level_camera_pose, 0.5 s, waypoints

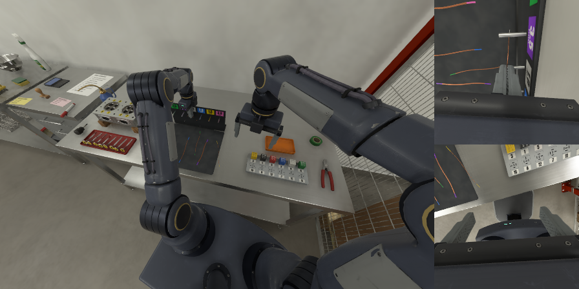R 125 386 310, 0 100 0, 91 0 -42, 110. L -149 559 624, 0 100 0, 36 0 93, 1. Camera 1546, 0 80 60, 100 0 0
R531597328500600500591500458110 L463640406500600500536500593001

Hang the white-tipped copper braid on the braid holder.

L463640407500600500536500593009
